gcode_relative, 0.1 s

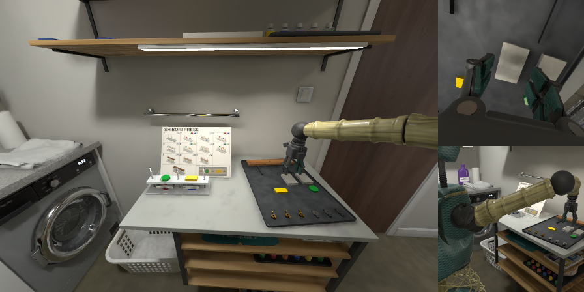R 731 -532 75, -1 0 -100, -10 -99 0, 66. Base. Camera 141 -18 539, 89 -16 -43, -18 -98 0

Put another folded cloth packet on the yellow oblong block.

G91 G1 X0.4 Y0.4 Z-10.6 A-0.1 B-0.5 C0.0 S66.1
